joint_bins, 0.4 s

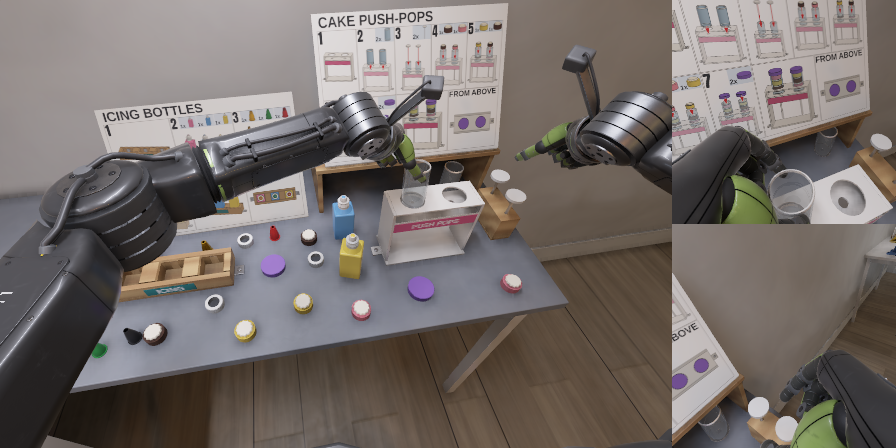R joints 42 78 -35 114 40 -78 117, 519 -453 1048, 57 20 -80, 32 -95 0, 26, tips 15 18 124, 15 75 126, 6 43 74, -10 40 66, -21 39 59. L joints 85 -7 -87 64 60 -50 89, 550 -247 1013, -11 -58 -81, -99 9 7, 26, tips 18 -19 124, 15 -75 125, 6 -45 63, -10 -43 56, -22 -42 51. Torso joints 433. Base. Head -10 48. Camera 100 -17 1400, 65 -11 -75, -17 -98 0

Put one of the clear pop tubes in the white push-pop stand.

128 128 128 128 128 128 128 69 128 128 128 128 128 128 128 128 128 128 128 128 128 128 128 123 134 122 147 100 131 150 30 128 128 128 128 128 128 128 128 128 128 128 128 128 128 128 128 128 128 128 128 128
